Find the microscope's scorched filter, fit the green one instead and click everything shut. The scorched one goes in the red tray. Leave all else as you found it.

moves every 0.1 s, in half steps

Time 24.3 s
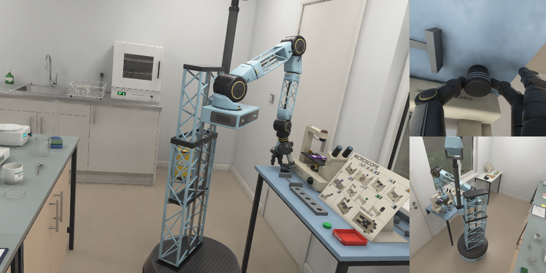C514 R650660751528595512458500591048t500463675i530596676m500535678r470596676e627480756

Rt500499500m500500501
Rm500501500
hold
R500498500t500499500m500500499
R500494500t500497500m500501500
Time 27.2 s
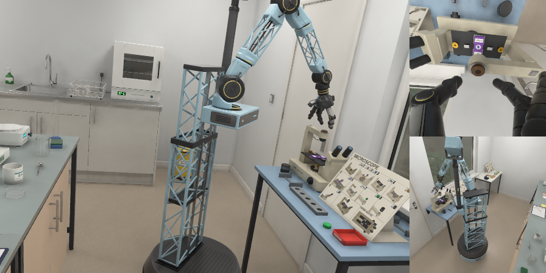C514 R690580733533594509475499597067t500454676i530625657m500544678r470625657e593431700

hold
hold
hold
R500514500497498500500t500502500m500498500
R500530500t500505500m500495500
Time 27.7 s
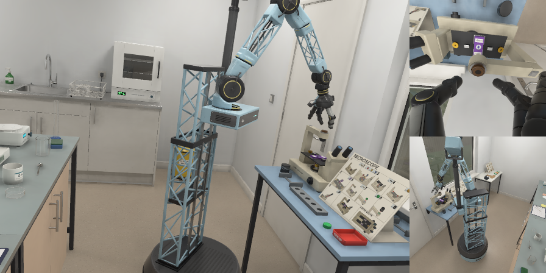C514 R690581732533594509474500597067t500454676i530625657m500544678r470625657e593431701

R500540503t500505500
R502536501t500505500m500495500
R498526499t500506500m500495500
R498520499t500506500m500495500
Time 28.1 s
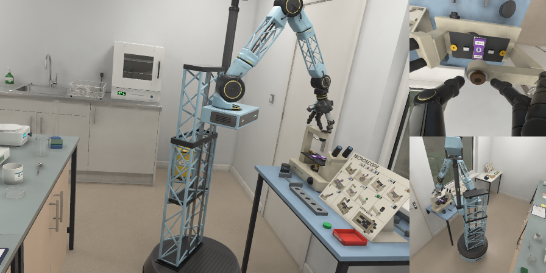C514 R690588733532594508474500597055t500460676i530625657m500538678r470625657e598434703

R500512500t500506500m500495500
Rt500506500m500495500
Rt500506499m500495500
Rt500506499
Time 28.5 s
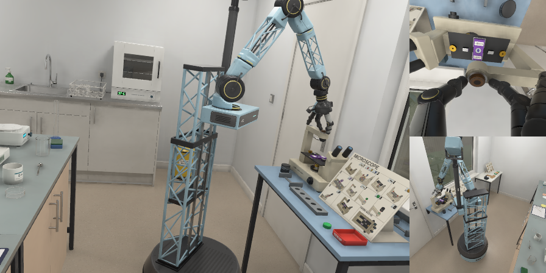C514 R690589733533594509474500597044t500466676i530625657m500534678r470625657e599434703

Rt500506500m500495500
Rt500505500m500495500
Rt500505500
Rt500505500m500496500
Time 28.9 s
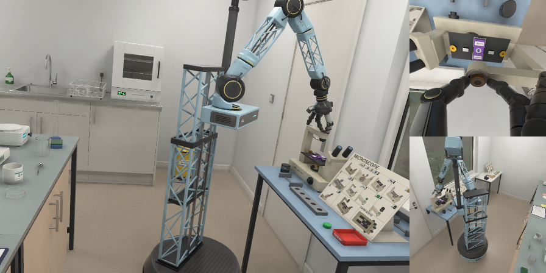C514 R690589733533594509474500597035t500472676i530625657m500530678r470625657e599434703

Rt500505500m500496500
Rt500506498i500499501m500491498r500499501
Rt500518493i500495504m500473490r500495504
Rt500522491i500493506m500468487r500493506
Ri500493506m500470487r500493506
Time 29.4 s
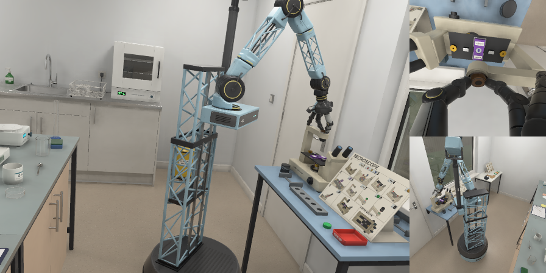C514 R690589733533594509474500597027t500475675i530621660m500526677r470621660e599434703

Rt500522492i500492506m500467486r500492506
Rt500522491i500492506m500465485r500492506
Rt500523491i500493505m500464484r500493505
Ri500493505m500463483r500493505
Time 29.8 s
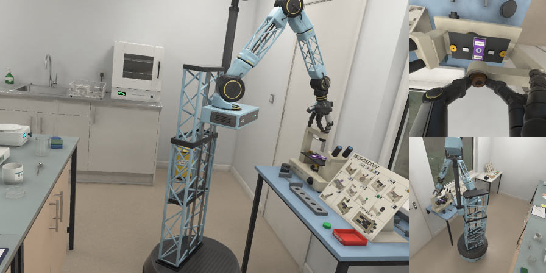C514 R690589732533594509474500597027t500476675i530612668m500526677r470612668e599434703

Rt500524490m500462482
hold
R499496502t500525490i500498501m500460481r500498501
R499484502t500526489m500459480
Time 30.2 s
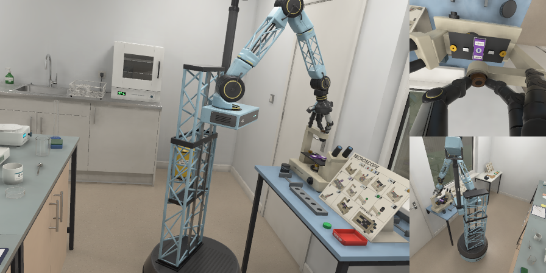C514 R690589733533594509474500597027t500476675i530606671m500526677r470606671e599434703

R498470496500502500500i500498501m500458479r500498501
R496456489500504500500t500523491i500496502m500464484r500496502
R487460463500508500500t500517494i500493504m500472489r500493504
R478476432500512500500t500512496m500479492
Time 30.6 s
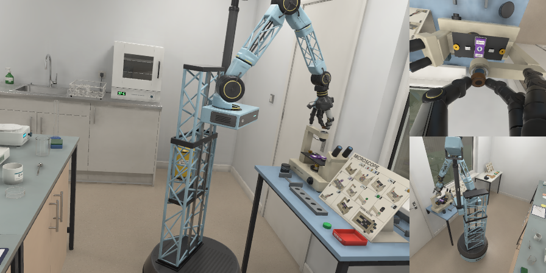C514 R689582730533594508476500597027t500476675i530602673m500526677r470602673e593431701

R469494405500514500500t500514495i500495502m500476491r500495502
R465504392500514500500t500513496i500498501m500479492r500498501
R463510388500514500500i500499500r500499500
R465514389500512500500i500498501r500498501
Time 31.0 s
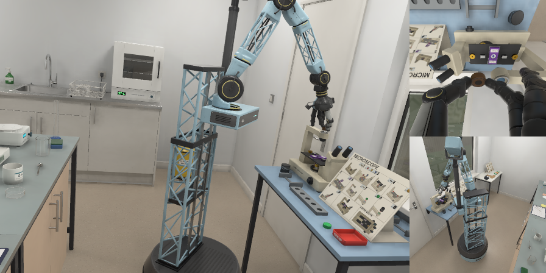C514 R682582710534594505486500599028t500475675i530598675m500526677r470598675e586428693

R468518389499512502500
R474520391499512502500
R478524392499512502500
R484530391500510500500
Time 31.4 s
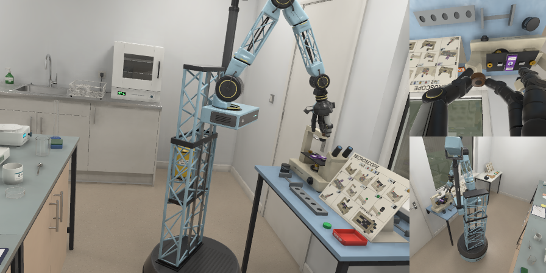C514 R676586688534594502494500600028t500475675i530596676m500526677r470596676e584428684

R485534389500510500500
R488536389498512499500
R491538391497514500500
R494540394497516500500
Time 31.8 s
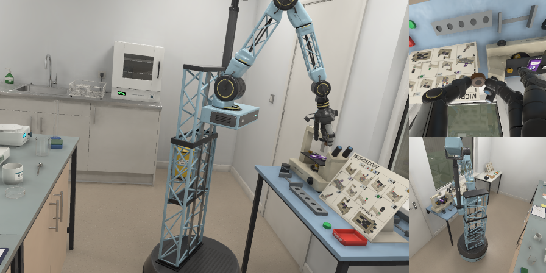C514 R673593666534594499502500600028t500475675i530596676m500526677r470596676e588430672

R497542393500516500500t500517494m500474490
R497544393500516500500t500515495i500499500m500476491r500499500
R497544393500516500500t500514495m500477491
R500546396498516499500t500515495m500476491
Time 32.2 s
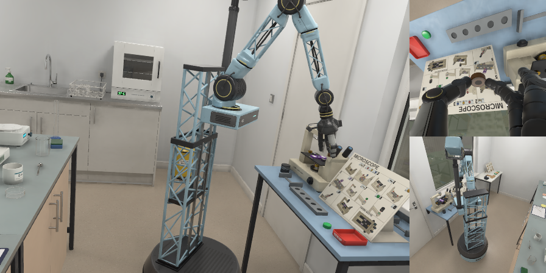C514 R672602645533594496512500599028t500475675i530594677m500526677r470594677e593436659

R503546395498516499500t500514495i500499500m500477491r500499500
R503548395498516499500t500517494m500474490
R503548395500514500500t500520493m500469487
R504548396500514500500t500523491i500501500m500465484r500501500
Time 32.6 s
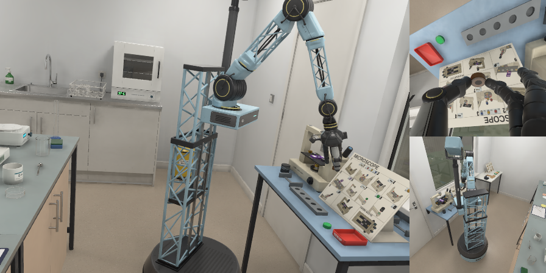C514 R672612624533594492523500597027t500475675i530593677m500526677r470593677e598444645

R504550396498514499500t500525489m500461481
R505550396498514499500t500522491m500465484
R505550399498512499500t500525489m500461481
R504548396498512499500t500528488m500457478
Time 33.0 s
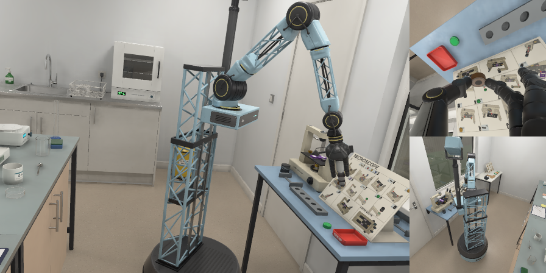C514 R673622603532594489532500595027t500476675i530595677m500526677r470595677e602454631

R505550396498514499500t500529487m500455476
R506550398498514499500
R506550398500514500500
R504548396500514500500e512558447
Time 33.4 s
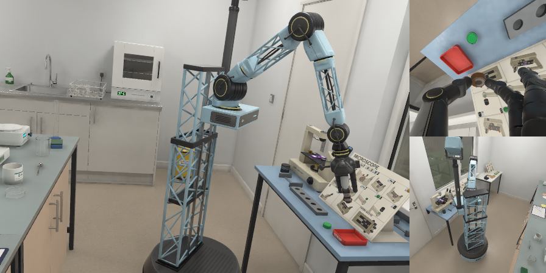C514 R673632582531594486540500592026t500476675i530595677m500526677r470595677e603465618

R505548399498514499500e513558452
R505550406497512500500e512560457
R505550426497510500500e513558462
R502548454498508499500e516548475
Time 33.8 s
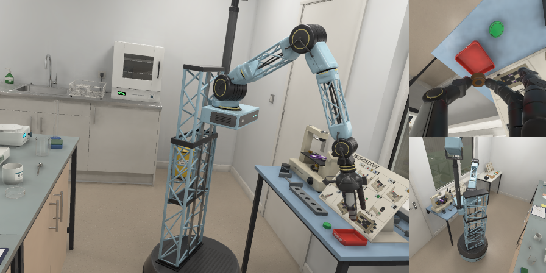C514 R674642563529594484548500588026t500476675i530595677m500526677r470595677e605478609

R501536481e515532486
Re510514497
R500504500t500526489i500499500m500459479r500499500
Rt500521492i500498501m500465484r500498501
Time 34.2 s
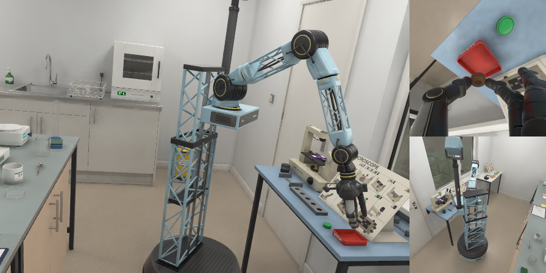C514 R674647561529594483550500587026t500476675i530594677m500526677r470594677e607482607

Rt500516494i500495502m500473489r500495502
Rt500512496i500497501m500478492r500497501
Ri500499500r500499500
Ri500502499r500502499
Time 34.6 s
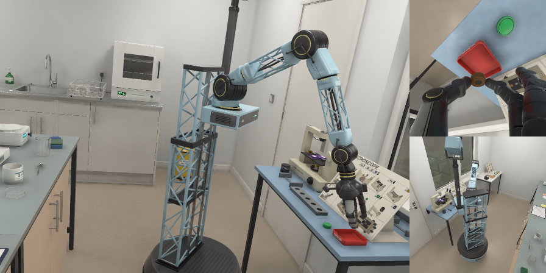C514 R674647561529594483549501587027t500475675i530592678m500526677r470592678e607482607

hold
R500500503i500503499r500503499
hold
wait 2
R497512500505500496500
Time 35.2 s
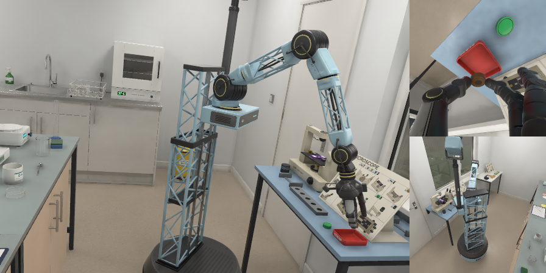C514 R674647561529594483549501587027t500475675i530594677m500526677r470594677e607482607

R496526502509502494500
R493544502511502496500t500515495m500476490
R498552503t500514495m500477491
R499554504t500513496m500478492
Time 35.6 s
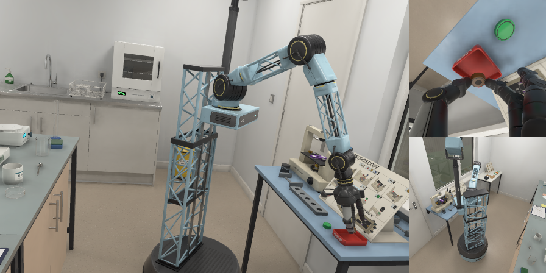C514 R673654562532594488550494586027t500475675i530594677m500526677r470594677e603488600

R500546500
R498534499
R499524502
R500510500
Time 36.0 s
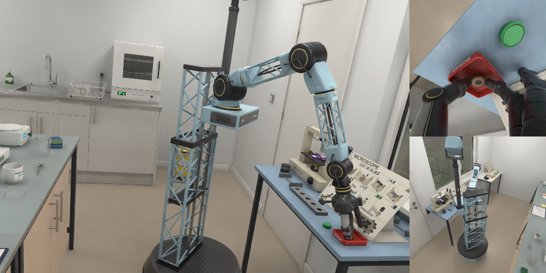C514 R673662562532594488550494586028t500475676i530594677m500526677r470594677e605495598

hold
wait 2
R500502500t500507498m500489496
Rt500501500m500499500
R500504500t500499500m500501500
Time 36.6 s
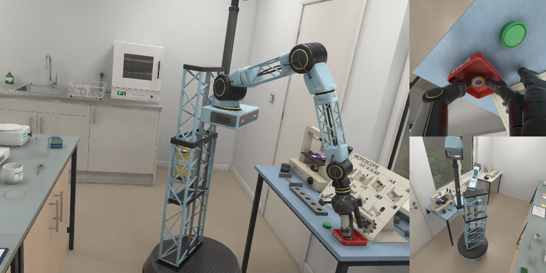C514 R673662562532594487550494586029t500475676i530594677m500527677r470594677e605495597

hold
Rt500498500m500499499
R500500500t500497500m500500499
R500482500t500493501i500502499m500503500r500502499
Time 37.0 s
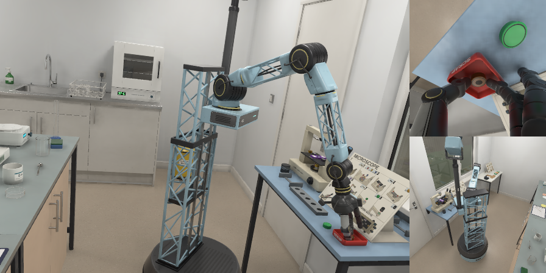C514 R673662562532594487550495586032t500474675i530594677m500529677r470594677e605495598

R499460502500502500500t500486500i500516492m500509500r500516492
R494436508499512502500t500486500i500520488m500512501r500520488
R485430524498524503500t500489500i500520487r500520487
R471452553498534503500i500514489r500514489
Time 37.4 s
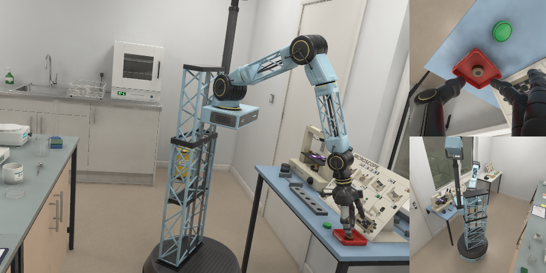C514 R672652563530594484557495582056t500460676i530613666m500539678r470613666e606485605

R450480578496536505500i500511492m500501500r500511492
R441494586496536505500i500507494r500507494
R447494578496534505500
R461510556496526505500
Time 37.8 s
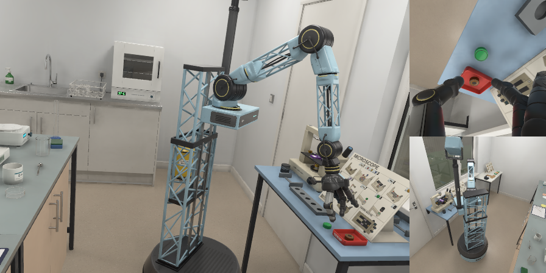C514 R662649579524594476575498566060t500458676i530621660m500541678r470621660e618475623

R479526532499516504500
R492526511499508504500i500503497r500503497
Ri500503497r500503497
R499500502i500506495r500506495
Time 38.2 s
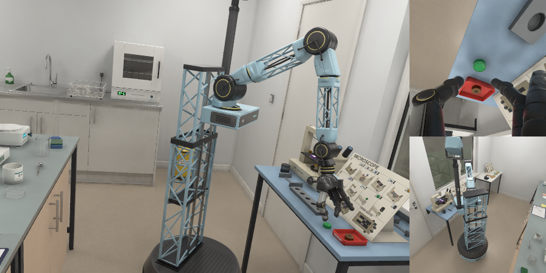C514 R659653583520595474580500560060t500457676i530618663m500540678r470618663e624477628

R499500502500500500500
Ri500507493r500507493
R500500500i500503497r500503497
R498508506t500503500m500497500e500506493
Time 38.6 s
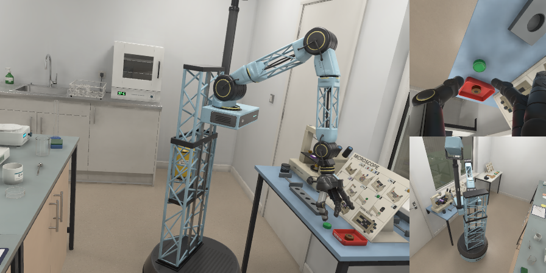C514 R659653583520595474580500560060t500457676i530622659m500540678r470622659e624477628

R498522513t500505500m500495500
R497538515m500495500
R497546510t500505500m500495500
R499544504t500505500m500495500
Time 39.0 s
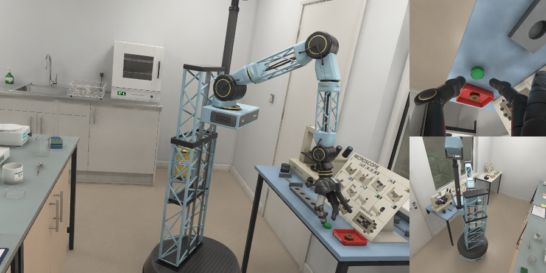C514 R659659585520595474580500560050t500462676i530622660m500535678r470622660e626482627

R497534500t500505500m500495500
R501520498t500505500m500495500
R500508500t500505500m500495500
Rt500505500m500495500
